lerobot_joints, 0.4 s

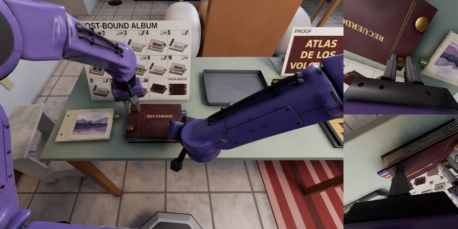R joints 141 10 47 133 45 46 -47, 423 9 63, 59 26 -76, -1 95 32, 0. L joints 148 -6 7 102 16 -53 40, 505 177 59, 0 0 -100, -33 94 0, 22. Torso joints 658. Base. Head 4 53. Camera 123 5 545, 60 4 -80, 7 -100 0
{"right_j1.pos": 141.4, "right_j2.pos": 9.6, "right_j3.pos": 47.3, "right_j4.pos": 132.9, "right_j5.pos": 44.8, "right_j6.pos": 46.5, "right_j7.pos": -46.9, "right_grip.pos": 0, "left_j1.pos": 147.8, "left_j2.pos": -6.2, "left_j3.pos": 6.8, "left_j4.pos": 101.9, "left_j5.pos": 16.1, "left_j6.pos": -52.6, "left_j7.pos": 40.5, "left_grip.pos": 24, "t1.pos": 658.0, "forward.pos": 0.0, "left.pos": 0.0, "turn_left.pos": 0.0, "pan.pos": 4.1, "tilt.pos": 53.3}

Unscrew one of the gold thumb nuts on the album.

{"right_j1.pos": 140.9, "right_j2.pos": 9.5, "right_j3.pos": 47.1, "right_j4.pos": 132.7, "right_j5.pos": 44.8, "right_j6.pos": 46.1, "right_j7.pos": -47.0, "right_grip.pos": 0, "left_j1.pos": 148.3, "left_j2.pos": -14.2, "left_j3.pos": 1.4, "left_j4.pos": 101.8, "left_j5.pos": 29.8, "left_j6.pos": -54.2, "left_j7.pos": 95.6, "left_grip.pos": 14, "t1.pos": 657.5, "forward.pos": 0.0, "left.pos": 0.0, "turn_left.pos": 0.0, "pan.pos": 4.1, "tilt.pos": 53.2}
